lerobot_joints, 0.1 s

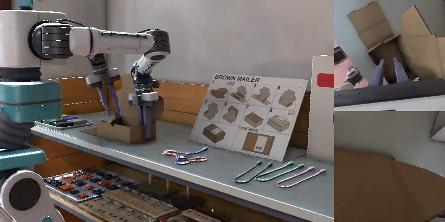R joints 89 19 -108 83 -91 76 -117, 494 -103 29, 0 -8 -100, 2 -100 8, 12. L joints 91 29 -98 112 -106 75 -22, 454 55 110, 25 -11 -96, 92 -28 27, 29. Torso joints 351. Base. Camera -577 -1350 393, 68 72 -16, 72 -69 0
{"right_j1.pos": 88.8, "right_j2.pos": 19.4, "right_j3.pos": -108.4, "right_j4.pos": 82.8, "right_j5.pos": -91.0, "right_j6.pos": 75.6, "right_j7.pos": -117.4, "right_grip.pos": 9, "left_j1.pos": 90.6, "left_j2.pos": 29.4, "left_j3.pos": -97.7, "left_j4.pos": 111.7, "left_j5.pos": -106.3, "left_j6.pos": 74.9, "left_j7.pos": -22.2, "left_grip.pos": 23, "t1.pos": 351.2, "forward.pos": 0.0, "left.pos": 0.0, "turn_left.pos": 0.0}

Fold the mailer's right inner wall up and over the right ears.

{"right_j1.pos": 88.7, "right_j2.pos": 18.4, "right_j3.pos": -109.0, "right_j4.pos": 82.1, "right_j5.pos": -91.4, "right_j6.pos": 76.1, "right_j7.pos": -116.8, "right_grip.pos": 6, "left_j1.pos": 92.5, "left_j2.pos": 22.6, "left_j3.pos": -102.5, "left_j4.pos": 117.7, "left_j5.pos": -118.5, "left_j6.pos": 77.6, "left_j7.pos": -20.0, "left_grip.pos": 0, "t1.pos": 353.0, "forward.pos": 0.0, "left.pos": 0.0, "turn_left.pos": 0.0}
